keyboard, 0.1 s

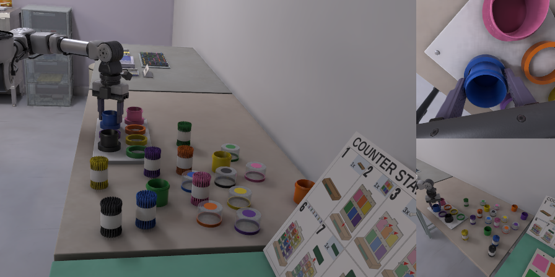R -289 499 1423, 0 100 0, 95 0 -31, 58. Base. Camera 544, 3 36 93, 100 -8 0

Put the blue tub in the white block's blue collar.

> z16
